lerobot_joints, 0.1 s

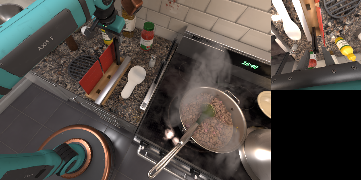R joints 8 -5 89 2 78 -8, 657 -72 1120, 30 0 -95, 0 100 0, 38. Camera 297 -329 1512, 40 15 -90, 45 -89 5
{"j1.pos": 7.7, "j2.pos": -5.2, "j3.pos": 89.5, "j4.pos": 2.4, "j5.pos": 78.3, "j6.pos": -7.7, "grip.pos": 35}

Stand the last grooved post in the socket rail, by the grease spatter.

{"j1.pos": 7.7, "j2.pos": -5.6, "j3.pos": 93.1, "j4.pos": 2.4, "j5.pos": 75.2, "j6.pos": -7.7, "grip.pos": 35}
